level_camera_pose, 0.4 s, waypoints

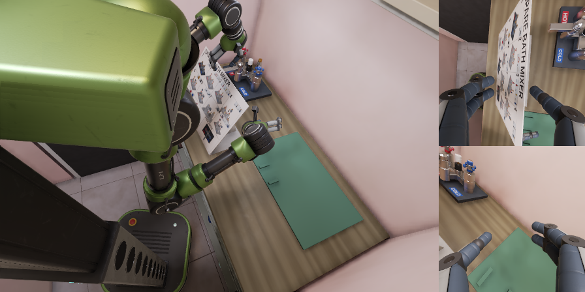R 247 627 553, 63 39 67, 76 -50 -41, 66, tips 0 -42 145, 12 41 147, -12 40 147. L 55 495 722, -21 96 19, 91 12 39, 58, tips 0 39 145, 12 -37 147, -12 -37 147. Base. Camera 1671, 7 82 56, 100 -8 0
R562657388563539567576450459066t500500500i500500500m500500500 L514624430479596519591512539058t500500500i500500500m500500500 B500500500

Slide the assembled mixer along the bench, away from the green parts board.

Rt500500501i500501500m500501500 L495619417478596519591513539060t500501500i500499500m500499500
